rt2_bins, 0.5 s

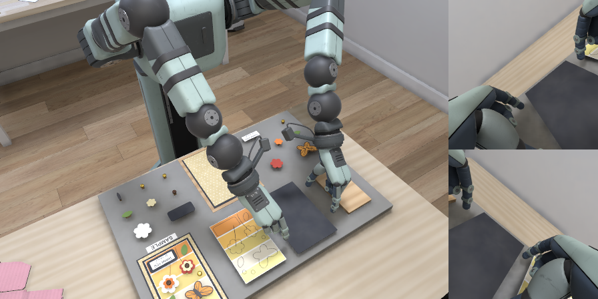R 628 -69 852, -1 25 -97, 100 0 -1, 48, tips 13 -3 105, 13 80 105, 5 37 62, -8 34 56. L 630 62 851, -1 -26 -97, -100 0 1, 49, tips 13 3 105, 13 -81 105, 5 -36 63, -9 -34 55. Base. Camera 942 -338 1516, -61 32 -73, 51 86 -5

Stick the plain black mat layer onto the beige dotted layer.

0 128 128 128 128 128 128 102 128 128 128 128 128 128 128 128 128 128 128 128 128 128 128 128 128 128 103 128 128 128 128 128 128 128 128 128 128 128 128 127 128 128
